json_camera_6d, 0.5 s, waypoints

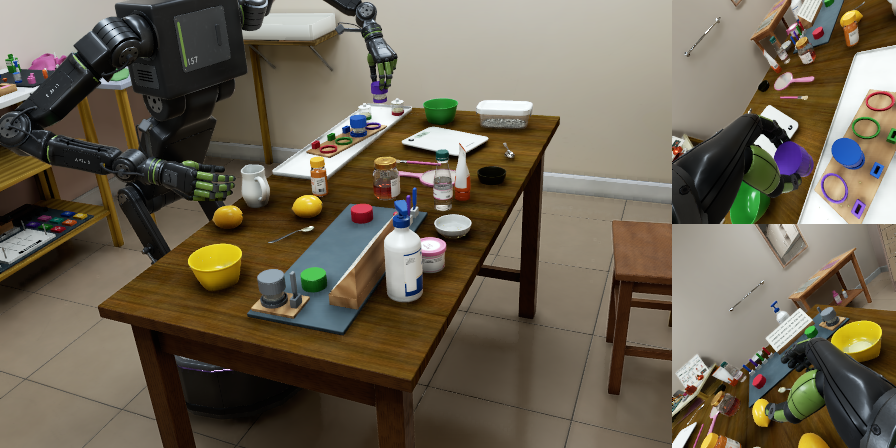R -260 -114 1608, 90 -2 44, 41 38 -83, 66, tips 15 6 125, 21 87 126, 4 88 125, -12 88 122, -27 87 110. L 139 -444 2185, 8 89 45, -40 -38 83, 46, tips 16 -14 125, 24 -75 125, 7 -74 125, -10 -43 56, -22 -42 51. Base. Camera 1514, -9 -89 -45
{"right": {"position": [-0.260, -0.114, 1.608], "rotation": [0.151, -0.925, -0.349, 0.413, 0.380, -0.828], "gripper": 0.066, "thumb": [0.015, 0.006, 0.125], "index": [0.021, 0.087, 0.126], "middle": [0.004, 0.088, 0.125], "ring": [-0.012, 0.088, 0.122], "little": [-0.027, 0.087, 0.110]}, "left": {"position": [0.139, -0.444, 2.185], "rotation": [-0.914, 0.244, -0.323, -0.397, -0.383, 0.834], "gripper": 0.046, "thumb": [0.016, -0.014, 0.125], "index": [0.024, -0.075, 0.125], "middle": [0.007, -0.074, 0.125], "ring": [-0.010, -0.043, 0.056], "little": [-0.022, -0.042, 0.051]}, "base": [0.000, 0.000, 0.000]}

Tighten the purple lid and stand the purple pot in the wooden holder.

{"right": {"position": [-0.263, -0.111, 1.606], "rotation": [0.151, -0.924, -0.353, 0.401, 0.383, -0.832], "gripper": 0.066, "thumb": [0.015, 0.006, 0.125], "index": [0.021, 0.088, 0.126], "middle": [0.004, 0.087, 0.126], "ring": [-0.012, 0.088, 0.122], "little": [-0.028, 0.090, 0.109]}, "left": {"position": [0.115, -0.396, 2.251], "rotation": [-0.893, 0.262, -0.364, -0.442, -0.374, 0.815], "gripper": 0.030, "thumb": [0.017, -0.038, 0.121], "index": [0.022, -0.062, 0.123], "middle": [0.007, -0.064, 0.122], "ring": [-0.010, -0.043, 0.055], "little": [-0.021, -0.042, 0.051]}, "base": [0.000, 0.000, 0.000]}
